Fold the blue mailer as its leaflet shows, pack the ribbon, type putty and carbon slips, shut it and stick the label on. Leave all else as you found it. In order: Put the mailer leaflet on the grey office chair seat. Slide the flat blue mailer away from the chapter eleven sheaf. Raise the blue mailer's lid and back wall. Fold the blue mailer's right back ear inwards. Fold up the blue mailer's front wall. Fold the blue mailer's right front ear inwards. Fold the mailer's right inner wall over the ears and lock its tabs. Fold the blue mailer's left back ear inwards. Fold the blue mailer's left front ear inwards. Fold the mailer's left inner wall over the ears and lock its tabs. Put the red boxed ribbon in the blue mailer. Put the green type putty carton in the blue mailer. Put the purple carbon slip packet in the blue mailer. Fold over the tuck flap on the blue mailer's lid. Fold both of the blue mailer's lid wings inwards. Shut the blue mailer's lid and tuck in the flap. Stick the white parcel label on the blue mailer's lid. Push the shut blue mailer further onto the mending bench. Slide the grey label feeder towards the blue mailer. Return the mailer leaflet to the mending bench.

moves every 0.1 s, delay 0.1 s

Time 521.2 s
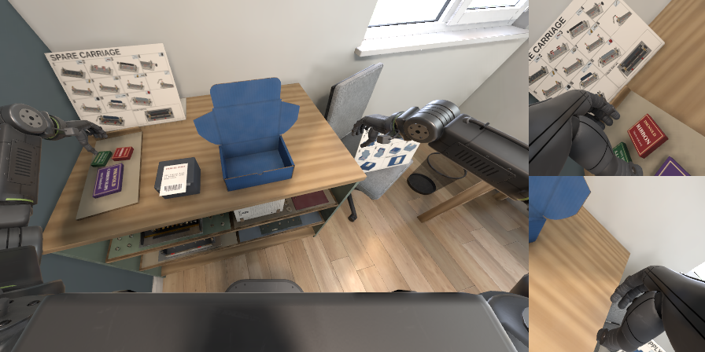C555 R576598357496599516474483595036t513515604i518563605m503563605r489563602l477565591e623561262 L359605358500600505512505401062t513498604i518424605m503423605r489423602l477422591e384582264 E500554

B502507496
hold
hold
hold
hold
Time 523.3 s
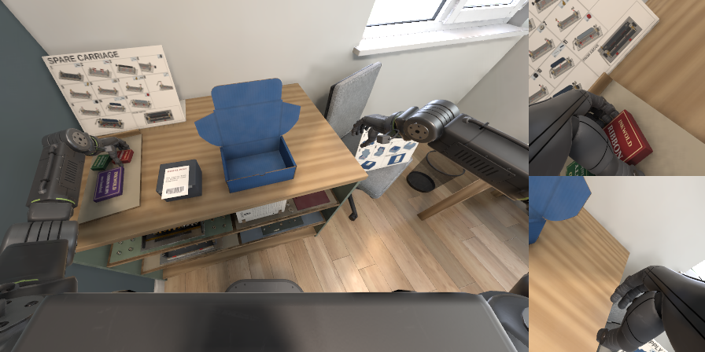C555 R576598357495599516474483595036t513515604i518563605m503563605r489563602l477565591e622561263 L361628366499600505516505401067t513502604i518423605m503421605r489420602l477420590e390589271 E500554

Lt500493500i500506500m500505500r500504500l500504502
Lt500493500i500506500m500505500r500504500l500504501
Lt500493501i500506501m500505500r500505500l500505501
Lt500498501i500501501m500505500l500504500
Lm500505500r500505500l500501499
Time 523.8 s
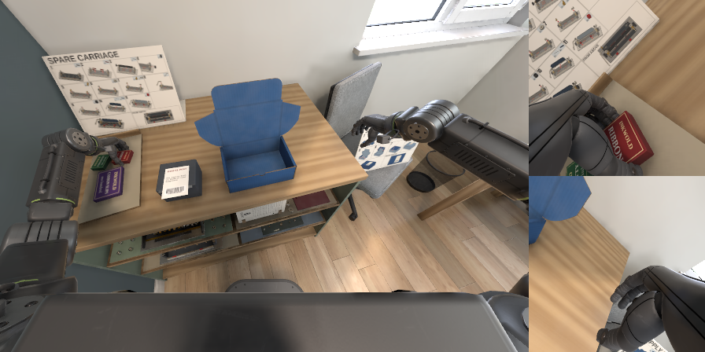C555 R576598357495599516474483595036t513515604i518563605m503563605r489563602l477565591e622561263 L361628366499600505516505401056t513498604i518430606m503429605r489427602l477429593e390589271 E500554

Lt500499500i500499500m500502500r500505500l499499499
Lt500495500i500502499m500500499r500506500l499501498
Lt500489500i500504499m500501499r500502500
Lt500485500i499506499m500502499
Li499504500
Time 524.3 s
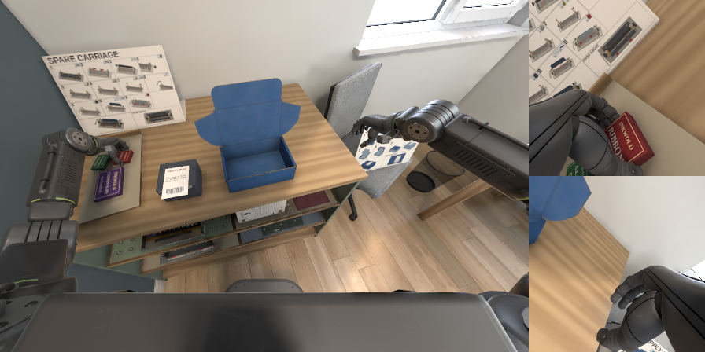C555 R576598357495599516474483595036t513515604i518563605m503563605r489563602l477565591e622561263 L361628366499600505516505401055t513498604i518431605m503430605r489431602l477433592e390589271 E500554

Lt500485500i500506500m500504500l500501500
hold
hold
L500489499
L501478499501501500500
L503470497502507500500
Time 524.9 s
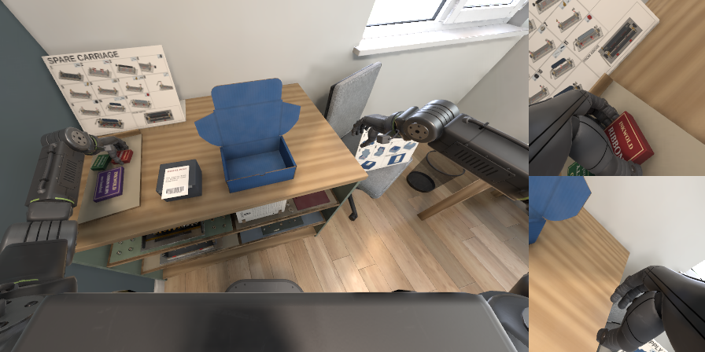C555 R576598357496599516474483595036t513515604i518563605m503563605r489563602l477565591e622561263 L361625365499600505516505401053t513496605i518431605m503430605r489430602l477434592e390588271 E500554

L510469494503515501500
L525471488503520501500
L542471483503521500500
L555473480502520500500
L562475479502518500500
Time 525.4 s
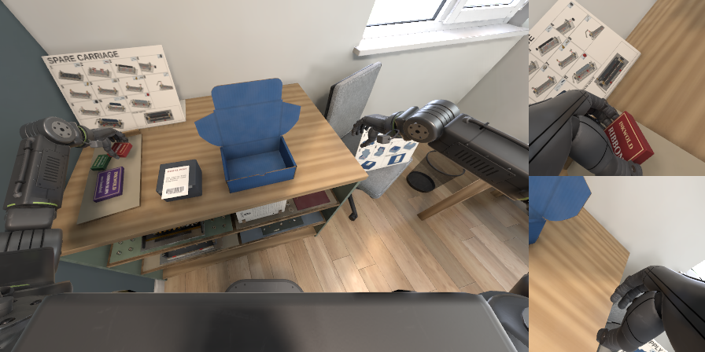C555 R576598357496599516474483595036t513515604i518563605m503563605r489563602l477565591e622561263 L373613361500600509490509401053t513496605i518431605m503430605r489430602l477434592e386588264 E500554

L564478480501517500500e490497480
L565480480501516499500e490494485
L566482480500515499500e489489489
L567484480500515499500e492490494
L567485481500515499500e496492500
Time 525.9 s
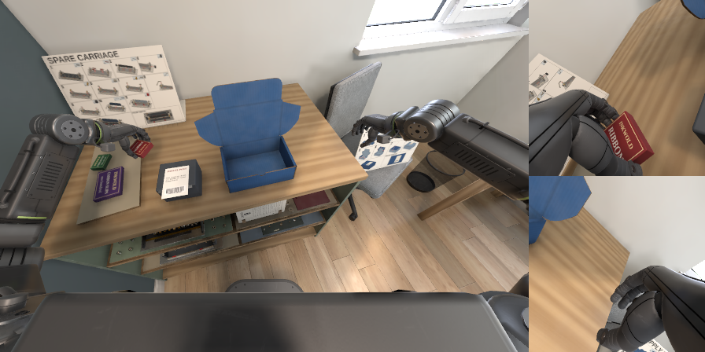C555 R576598357496599516474483595036t513515604i518563605m503563605r489563602l477565591e622561263 L401604353501599511468510406053t513496605i518431605m503430605r489430602l477434592e381585257 E500554

L567486482500515499500e497490505
L568488483500515499500e500493511
L568490484500515499500e502492516
L569491485499515499500e505494521
L569493486499516499500e508494526
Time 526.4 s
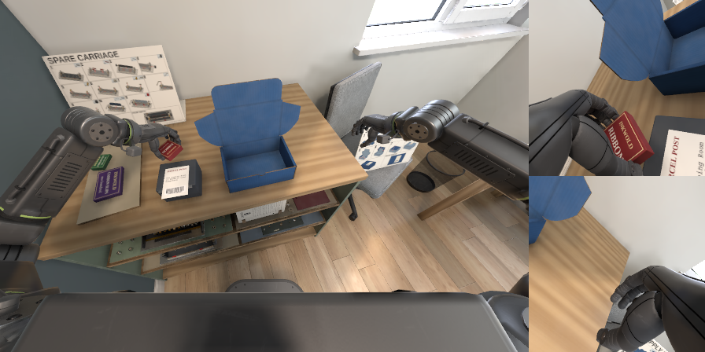C555 R576598357496599516474483595036t513515604i518563605m503563605r489563602l477565591e622561263 L430600346503599510448510415053t513496605i518431605m503430605r489430602l477434592e381582261 E500554

L570496487499517500500e512496530
L570499489500518500500e519502534
L570503492500519500500e523503537
L569508495499520500500e529507538
L565515499499522500500
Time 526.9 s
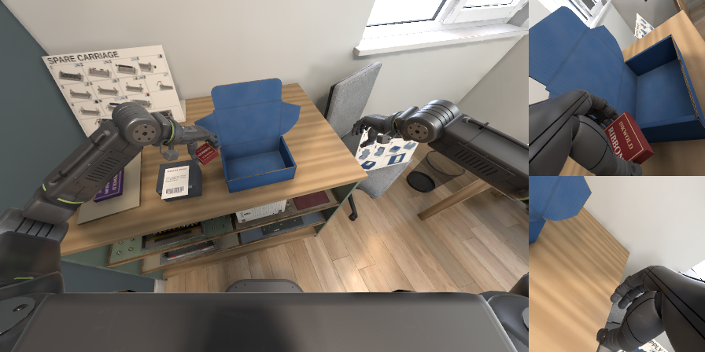C555 R576598357496599516474483595036t513515604i518563605m503563605r489563602l477565591e622561263 L460600342505600507427509432053t513496605i518431605m503430605r489430602l477434592e389582276 E500554

L561521504498523500500
L552529510499524500500
L542536516499524501500
L528544523499524501500
L517548526499522501500
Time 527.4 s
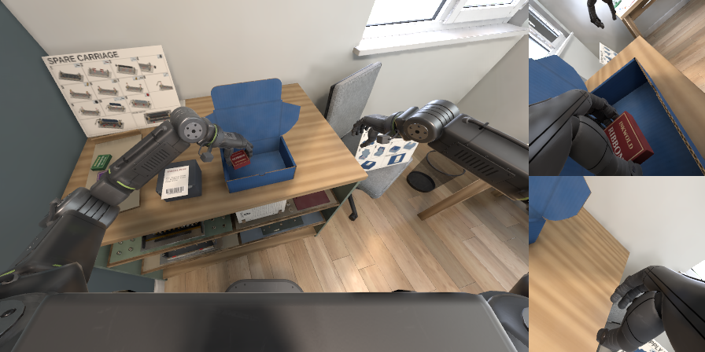C555 R576598357495599516474483595036t513515604i518563605m503563605r489563602l477565591e622561263 L481613347505600503408506461053t513496605i518431605m503430605r489430602l477434592e405588288 E500554

L508542520499516500500
L503532510500508500500
L500525503
L499521500
L499514499
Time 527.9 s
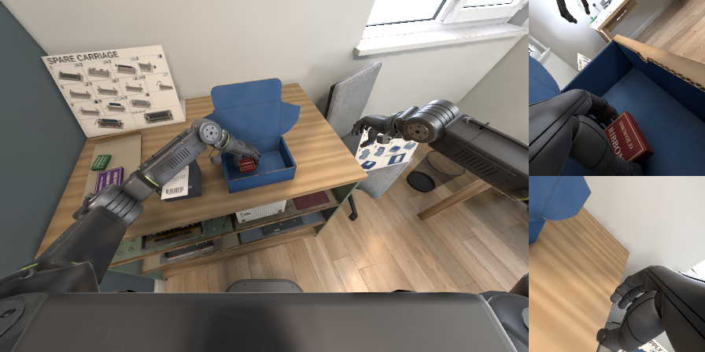C555 R576598357495599517474483595036t513515604i518563605m503563605r489563602l477565591e622561263 L483628352505600501403505475053t513496605i518431605m503430605r489430602l477434592e412592290 E500554

hold
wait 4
L499500500
hold
hold
hold
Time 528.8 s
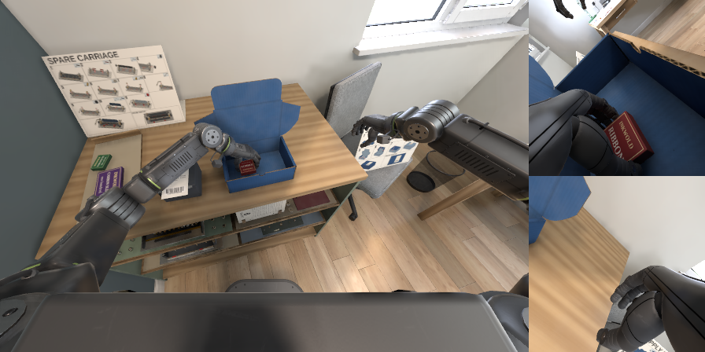C555 R576598357495599516474483595036t513515604i518563605m503563605r489563602l477565591e622561263 L483630353505600501404505474054t513497605i518430606m503430605r489430603l477434592e413593290 E500554

Lt499493500i500503500m500502500r500501500
Lt499500500i500501500m500501500r500500501
Lt500501500i500499500m500499500r500499500l500499500
Lt500502500i500498500m500498500r500498500l500498500
Lt500502500i500498500m500497500r500497499l500497500
Lt500503500i500497500m500497500r500497500l500496500
Lt500505500i500493500m500493500r500493500l500492500
Lt500505500r500494500l500490498
hold
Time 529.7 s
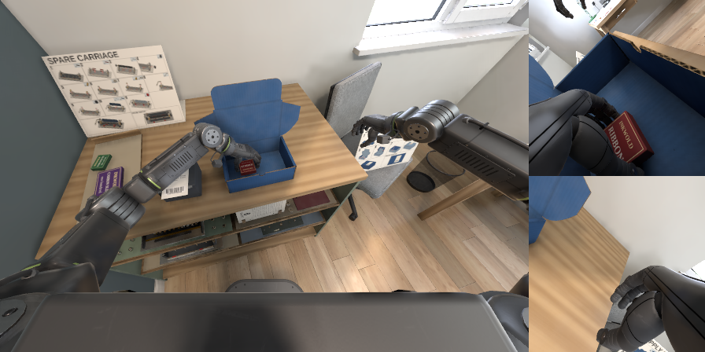C555 R576598357495599516474483595036t513515604i518563605m503563605r489563602l477565591e622561263 L483630353505600501403505474067t513503605i518423606m503423605r489422603l477423591e413593290 E500554

Lt499502500l500497499
L499488499
L499467499
L497448498502497499500t500507498i500492499m500492500r500492500l499493497
L495440494506490498500m500489500r500490500l499491496
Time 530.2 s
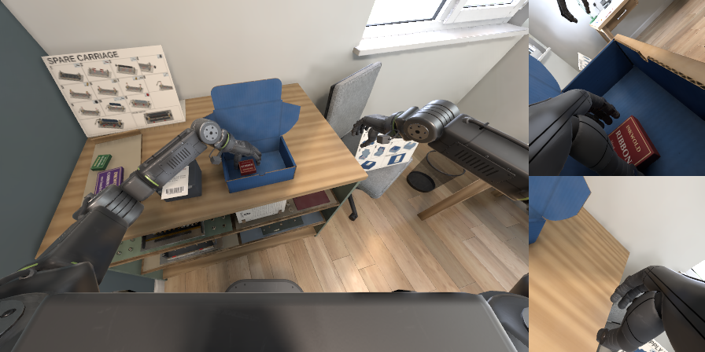C555 R576598357495599516474483595036t513515604i518563605m503563605r489563602l477565591e622561263 L483621352505600502404505473074t512506604i518420605m503419606r489419603l477419589e411590291 E500554

L485443488508484497500t500505499i500493500r500491500
L470452479508480497500i500495500l500496498
L455461473506479497500
L445470471504479498500
L439478472502480499500
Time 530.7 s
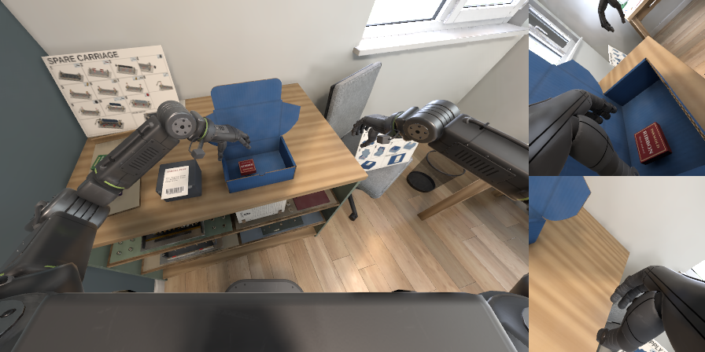C555 R576598357495599516474483595036t513515604i518563605m503563605r489563602l477565591e622561263 L470601345506599514415513449081t512511603i518412605m503411605r489410603l476412586e394584281 E500554

L436483475501480499500
L434487479500480499500
L433491482499480499500
L432494485498481499500
L431496488498481499500
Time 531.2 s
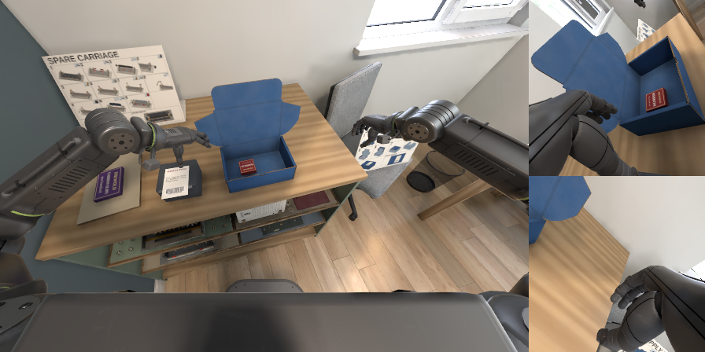C555 R576598357495599516474483595036t513515604i518563605m503563605r489563602l477565591e622561263 L441595337504599516434515426081t512511603i518412605m503411605r489410603l476412586e375571258 E500554

L430497492498481499500
L430499496498481499500
L430501499498481500500
L430502502498481500500
L431504505498482500500
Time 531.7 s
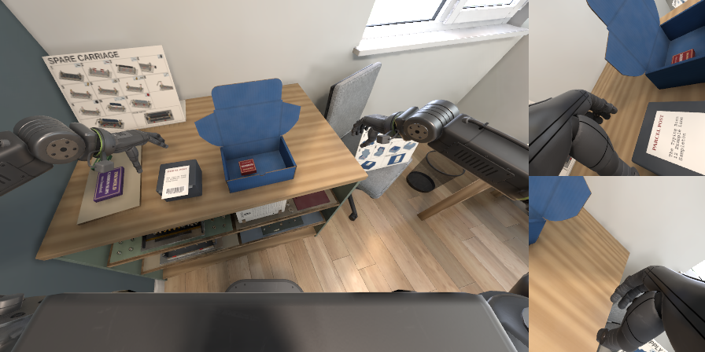C555 R576598357495599516474483595036t513515604i518563605m503563605r489563602l477565591e622561263 L411595335501599514458513410081t512511603i518412605m503411605r489410603l476412586e369547242 E500554

L431505508498482499500
L431507510498482499500
L432507512498482499500
L433509515498482500500
L434510518497483500500
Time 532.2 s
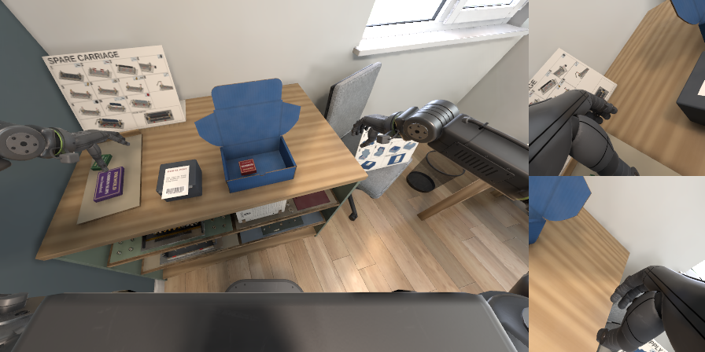C555 R576598357495599516474483595036t513515604i518563605m503563605r489563602l477565591e622561263 L381598340500599511483511402081t512511603i518412605m503411605r489410603l476412586e369543240 E500554

L434511521497483500500
L435512522497483499500
L437513524498483499500e510548534
L438514526498483500500e515542545
L452512523498487500500
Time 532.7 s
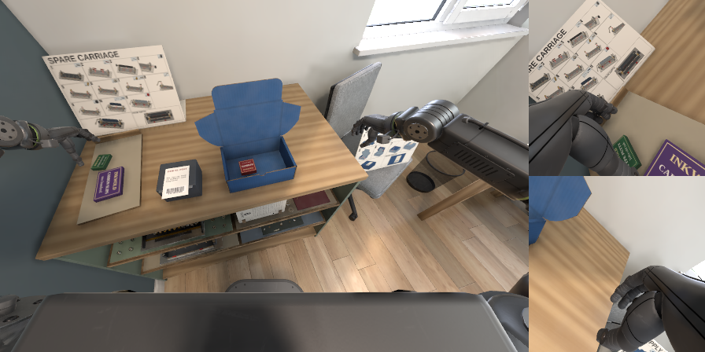C555 R576598357496599516474483595036t513515604i518563605m503563605r489563602l477565591e622561263 L352603350500600507509507401081t512511603i518412605m503411605r489410603l476412586e372562252 E500554

L473508514
L492504506499497501500
hold
hold
hold
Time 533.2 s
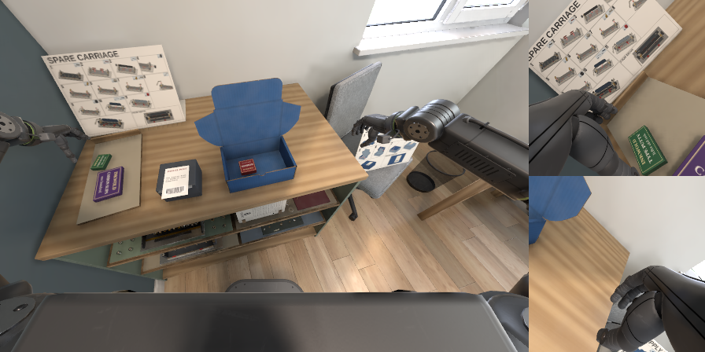C555 R576598357496599517474483595036t513515604i518563605m503563605r489563602l477565591e622561263 L345605354499600505516506401081t512511603i518412605m503411605r489410603l476412586e375566259 E500554

hold
hold
hold
L502499499
hold
hold
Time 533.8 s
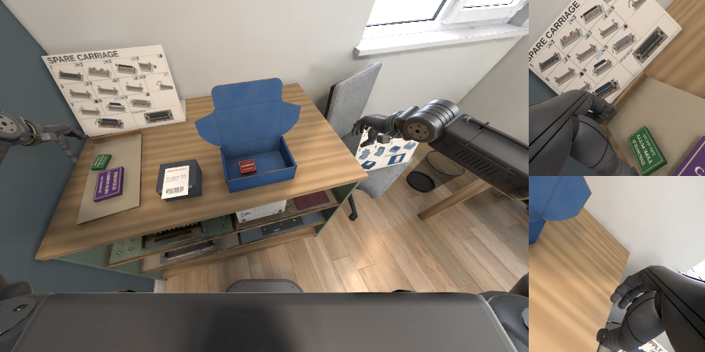C555 R576598357496599516474483595036t513515604i518563605m503563605r489563602l477565591e622561263 L346605354499600505516505401081t512511603i518412605m503411605r489410603l476412586e375566259 E500554

hold
L498514506500501500500
L495529513500503500500
L495542515500504500500
L497545512500504500500
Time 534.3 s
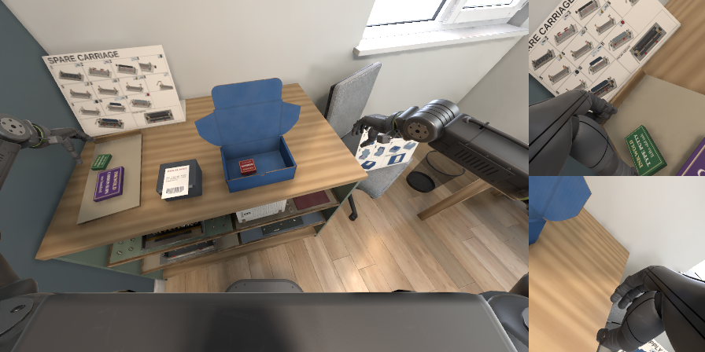C555 R576598357496599516474483595036t513515604i518563605m503563605r489563602l477565591e622561263 L344613357500600505513505401081t512511603i518412605m503411605r489410603l476412586e378570265 E500554

L498538506
R501499498 L500528501
L500521499
L501518498
L501512499
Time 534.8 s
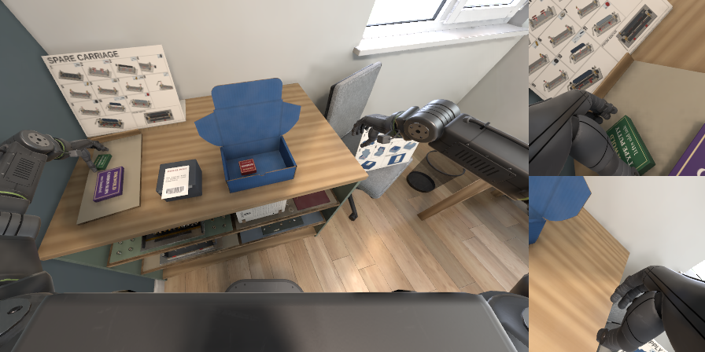C555 R576598357496599517474483595036t513515604i518563605m503563605r489563602l477565591e622561263 L344627359500600505511505401081t512511603i518412605m503411605r489410603l476412586e383575271 E500554

hold
hold
Lt500497501i500503501m500503500r500503500l500502501
Lt500495502i500505501m500505500r500505500l500503502
hold
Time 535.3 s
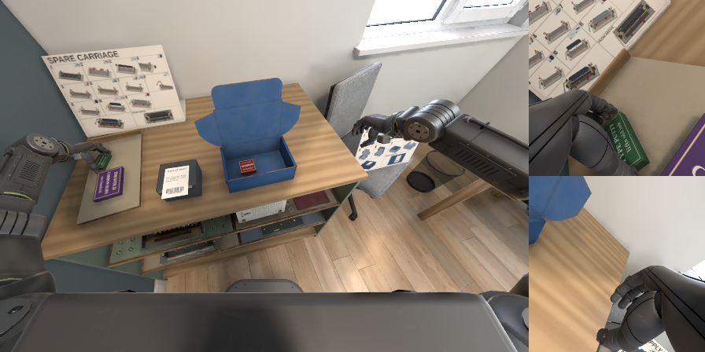C555 R576598357495599516474483595036t513515604i518563605m503563605r489563602l477565591e622561263 L344628359500600505511505401081t512510603i518415606m503413605r489413603l476414587e383576271 E500554

Li500502500m500505500r500504500
Lt501493501i500499499m500505500r500504500l500503502
Li500496499m500505500l500504502
Lt500494500i500492498m500505500r500504500
Lt500494500m500505500r500504500l500503501
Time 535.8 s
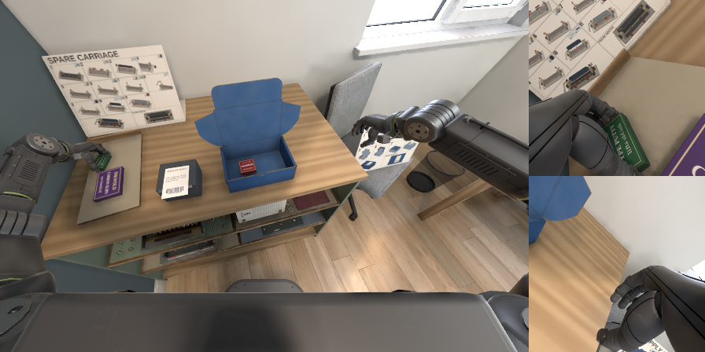C555 R576598357495599516474483595036t513515604i518563605m503563605r489563602l477565591e622561263 L344628359500600505511505401073t513505604i518417606m503421605r489419603l476418589e383576271 E500554

Lt500494501m500505500r500504500l500503501
Lt500493501m500505500r500504500
Li500501500m501500500r500501500
Lt500489501i500504501m500501500l500501501
Lt501484501i500506502m500502500
Lr500501500
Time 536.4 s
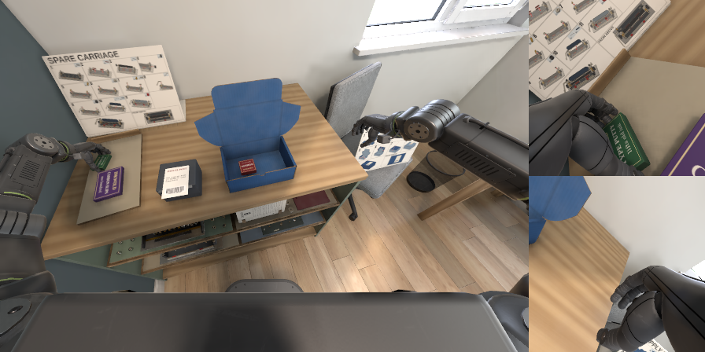C555 R576598357495599516474483595036t513515604i518563605m503563605r489563602l477565591e622561263 L344628359500600505511505401070t512502604i518416606m503423605r489422602l477421590e383576271 E500554

Li500504501m500505500
Lt500487501
Lm500506499r500502500
hold
Lr501503500
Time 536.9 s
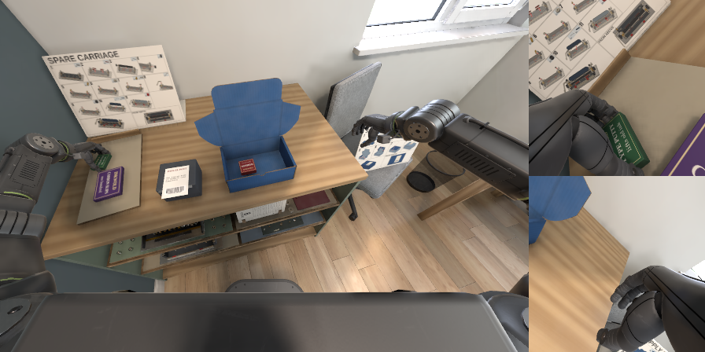C555 R576598357495599516474483595036t513515604i518563605m503563605r489563602l477565591e622561263 L344628359500600505511505401067t513501605i518420607m503423605r489422602l477422591e383576271 E500554

hold
hold
L500489499m501505500
L502477499500501500500
L510468497498507500500t499488500m501506500r500503500
L522465494495513500500i500501500
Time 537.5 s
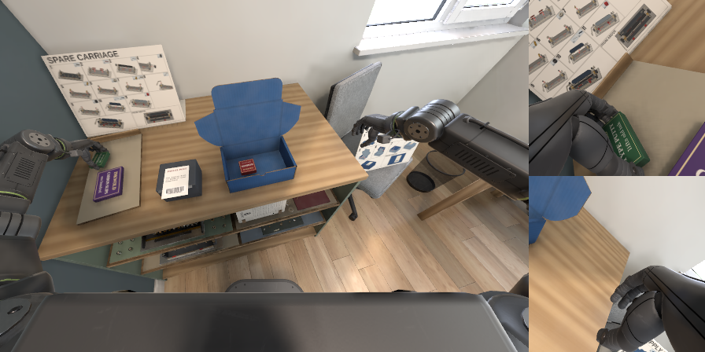C555 R576598357496599516474483595036t513515604i518563605m503563605r489563602l477565591e622561263 L345622359500600504509504400066t513500605i518419607m503422605r490422602l477422591e381574269 E500554

L539469491495516500500t498489500
L553473488496516500500
L562477486497514499500e485488474
L567480485497513499500e488488476
L569483485497512499500e491489482
